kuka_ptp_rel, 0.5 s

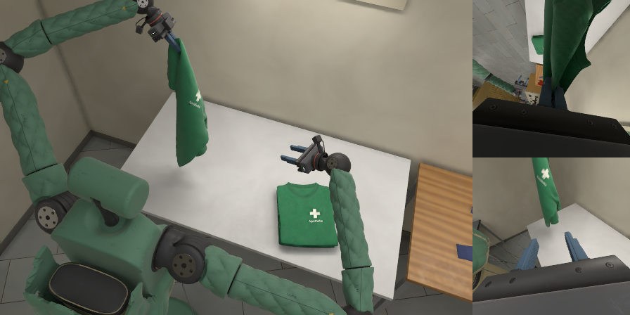R joints -45 83 64 121 141 -61 -49, 575 -433 1433, 30 85 -43, 94 -34 0, 53. L joints 140 37 -116 90 -25 70 -47, 747 79 1648, 0 -61 -79, 100 0 0, 3. Torso joints 848. Base. Camera -357 -524 2609, 57 18 -80, 34 -94 2

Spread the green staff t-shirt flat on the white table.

R: PTP_REL {A1 -0.01, A2 -0.04, A3 -0.06, A4 0.03, A5 -0.02, A6 0.16, A7 -0.23}
L: GRIP(1.3)
